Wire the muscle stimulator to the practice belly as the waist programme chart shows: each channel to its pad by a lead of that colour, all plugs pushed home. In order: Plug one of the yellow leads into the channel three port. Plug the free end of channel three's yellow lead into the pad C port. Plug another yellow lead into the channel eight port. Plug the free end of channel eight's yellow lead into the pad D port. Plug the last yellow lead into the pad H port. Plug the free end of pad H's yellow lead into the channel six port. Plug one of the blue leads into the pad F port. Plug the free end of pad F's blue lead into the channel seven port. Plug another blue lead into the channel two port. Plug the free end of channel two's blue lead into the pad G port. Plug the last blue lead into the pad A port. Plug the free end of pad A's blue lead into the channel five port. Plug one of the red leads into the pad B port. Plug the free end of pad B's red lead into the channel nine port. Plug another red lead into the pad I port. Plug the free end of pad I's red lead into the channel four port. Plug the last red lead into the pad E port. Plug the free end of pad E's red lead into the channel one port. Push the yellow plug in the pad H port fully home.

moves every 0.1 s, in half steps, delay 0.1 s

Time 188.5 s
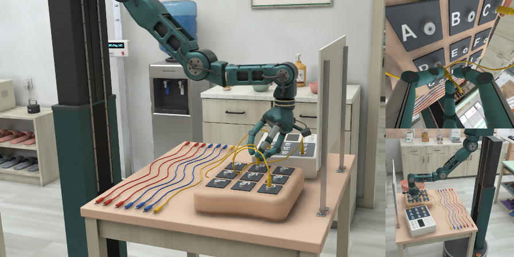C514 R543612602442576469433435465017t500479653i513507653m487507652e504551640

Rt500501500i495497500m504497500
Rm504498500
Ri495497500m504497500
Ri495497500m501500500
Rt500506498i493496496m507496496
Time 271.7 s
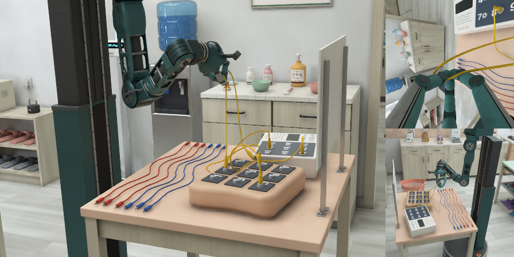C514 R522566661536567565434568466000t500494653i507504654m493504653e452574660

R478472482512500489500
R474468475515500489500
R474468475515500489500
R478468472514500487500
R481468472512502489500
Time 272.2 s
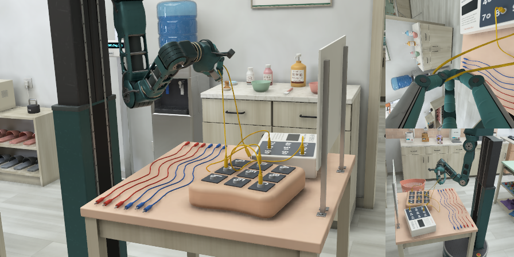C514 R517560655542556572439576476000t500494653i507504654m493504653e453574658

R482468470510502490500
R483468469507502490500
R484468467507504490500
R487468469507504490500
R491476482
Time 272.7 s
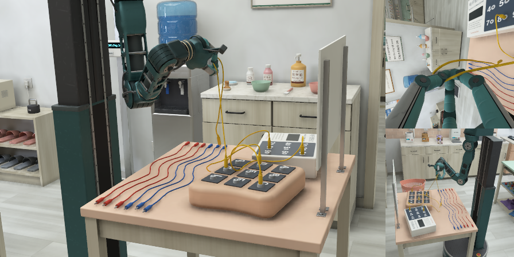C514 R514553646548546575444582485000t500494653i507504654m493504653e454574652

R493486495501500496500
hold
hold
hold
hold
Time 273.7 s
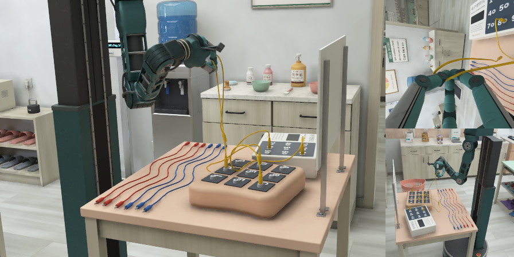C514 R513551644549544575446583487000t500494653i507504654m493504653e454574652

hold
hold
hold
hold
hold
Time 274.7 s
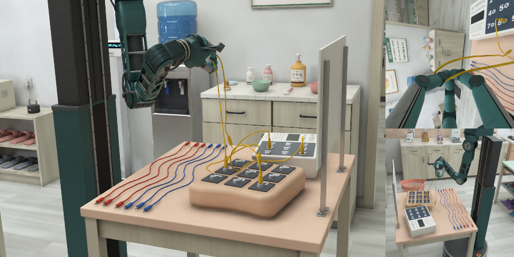C514 R513551644549544575446583487000t500494653i507504654m493504653e454574652

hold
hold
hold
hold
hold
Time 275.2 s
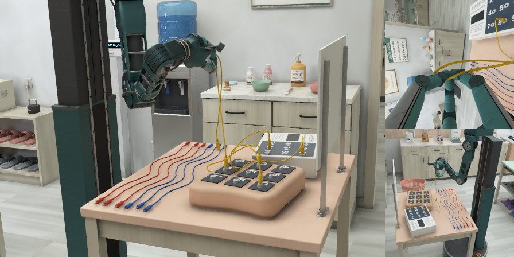C514 R513551644549544575446583487000t500494653i507504654m493504653e454574652

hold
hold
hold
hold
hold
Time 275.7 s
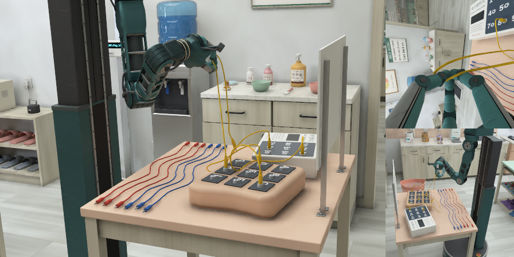C514 R513551644549544575446583487000t500494653i507504654m493504653e454574652

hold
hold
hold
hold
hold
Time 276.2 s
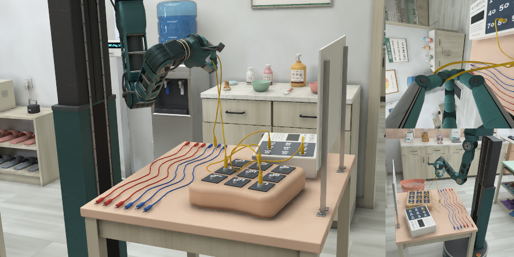C514 R513551644549544575446583487000t500494653i507504654m493504653e454574652

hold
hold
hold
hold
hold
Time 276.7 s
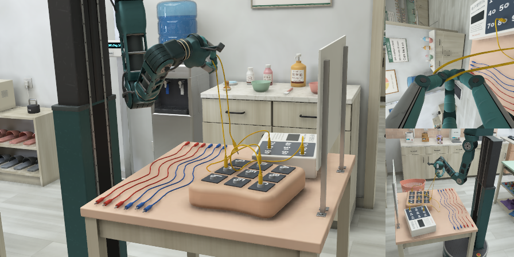C514 R513551644549544575446583487000t500494653i507504654m493504653e454574652

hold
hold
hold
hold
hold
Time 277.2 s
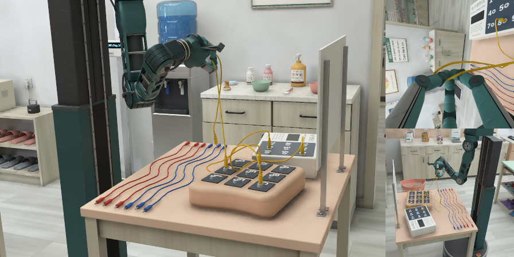C514 R513551644549544575446583487000t500494653i507504654m493504653e454574652

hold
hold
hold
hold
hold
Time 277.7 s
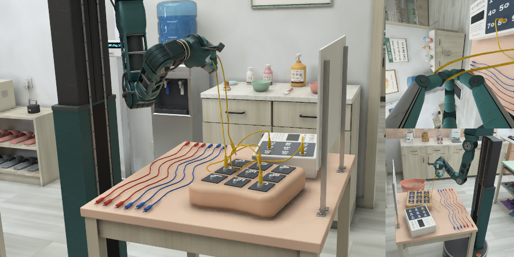C514 R513551644549544575446583487000t500494653i507504654m493504653e454574652

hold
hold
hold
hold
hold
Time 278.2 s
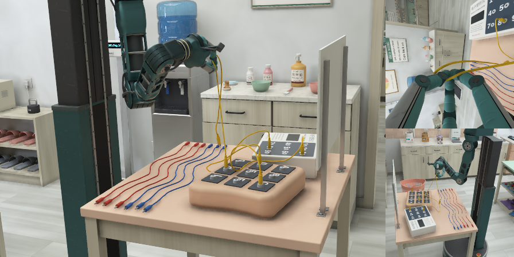C514 R513551644549544575446583487000t500494653i507504654m493504653e454574652

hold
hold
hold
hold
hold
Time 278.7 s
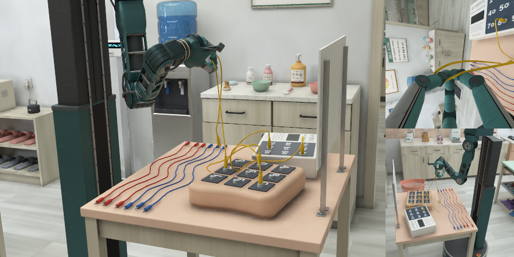C514 R513551644549544575446583487000t500494653i507504654m493504653e454574652

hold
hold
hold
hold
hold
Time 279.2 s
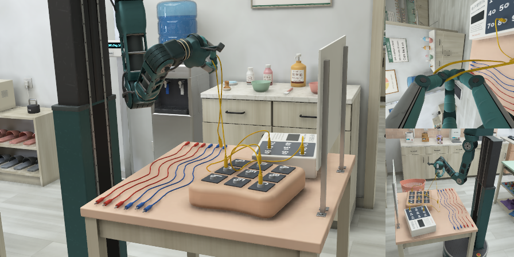C514 R513551644549544575446583487000t500494653i507504654m493504653e454574652

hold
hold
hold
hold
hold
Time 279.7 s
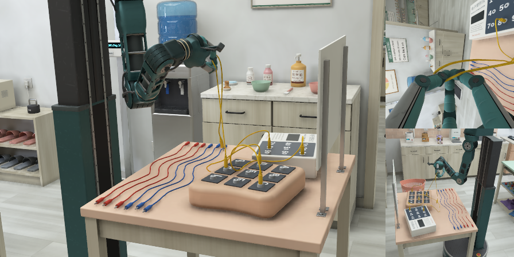C514 R513551644549544575446583487000t500494653i507504654m493504653e454574652

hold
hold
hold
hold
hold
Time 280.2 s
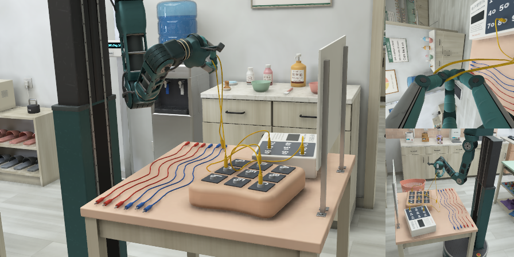C514 R513551644549544575446583487000t500494653i507504654m493504653e454574652

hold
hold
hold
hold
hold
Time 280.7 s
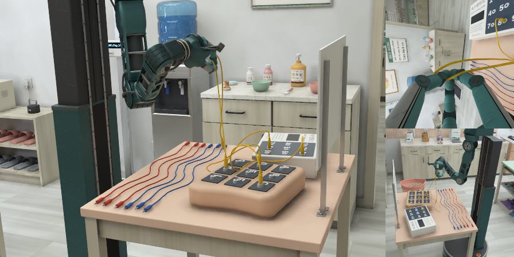C514 R513551644549544575446583487000t500494653i507504654m493504653e454574652

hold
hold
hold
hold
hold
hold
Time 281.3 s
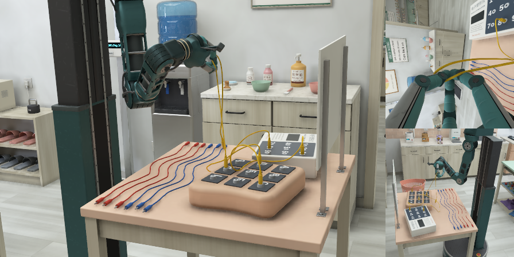C514 R513551644549544575446583487000t500494653i507504654m493504653e454574652

R494504520496498499500
R489516536493496503500
R486522544492496504500
R489524544492496504500
R489524544492496504500
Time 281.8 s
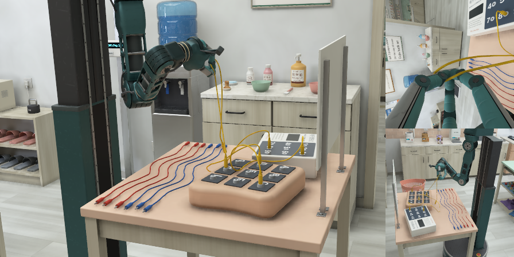C514 R512557651546549574443580482000t500494653i507504654m493504653e452574658

R492524543492496504500
R495524543491496503500
R495524543491494503500
R495526543491494506500
R496530541490496508500
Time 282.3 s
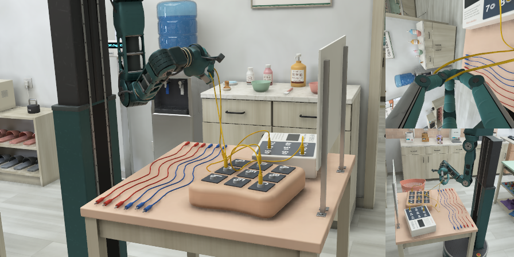C514 R511565661540557572439575475000t500494653i507504654m493504653e448574666

R493532534486498510500
R489534526484500513500
R484536513483504515500
R480538501483506517500
R479534485483512517500
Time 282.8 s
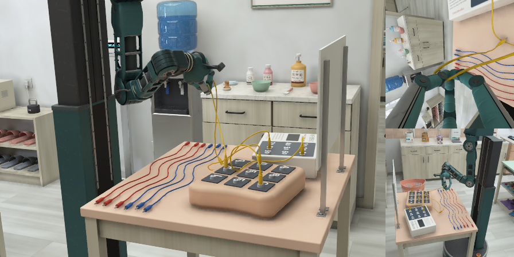C514 R508575665532570563429562467000t500494653i507504654m493504653e444574672

R477530474486516517500
R478524465489520512500
R479520461493524507500
R480516459497526505500
R480510459499528502500
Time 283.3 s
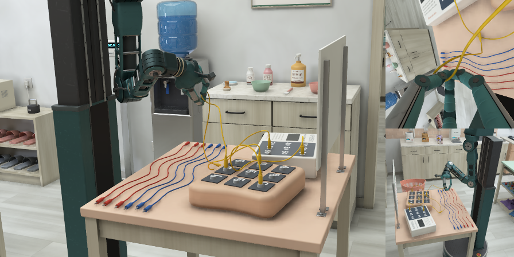C514 R502582656536578551418553477000t500494653i507504654m493504653e443573678

R481508457499528502500
R481508457499528502500
R482510456499524502500
R482512456498522503500
R482514459495518507500
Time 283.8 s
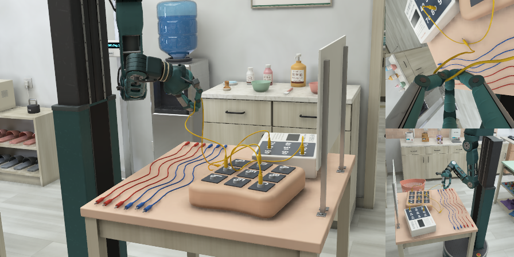C514 R498585644546579540414552497000t500494653i507504654m493504653e447573681

R484516460493514510500
R483518461491512513500
R483522461491510516500
R485524463491508516500
R486526464490508515500
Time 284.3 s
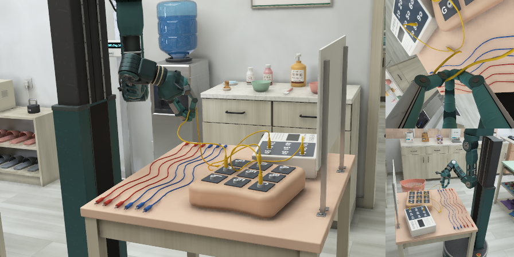C514 R493590633541586530409541504000t500494653i507504654m493504653e448573677

R485526465490508515500
R486524468491508513500
R489516480494506508500
hold
hold
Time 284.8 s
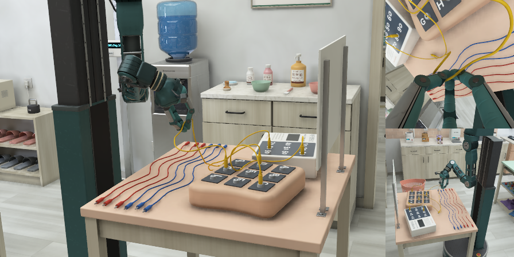C514 R490595627534591523406534507000t500494653i507504654m493504653e448574675

hold
hold
hold
hold
hold
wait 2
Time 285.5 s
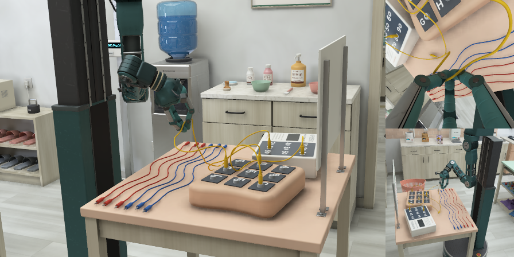C514 R490595627534591523406534506000t500494653i507504654m493504653e448574675

hold
hold
hold
R504488512505500496500
R509476526513500492500
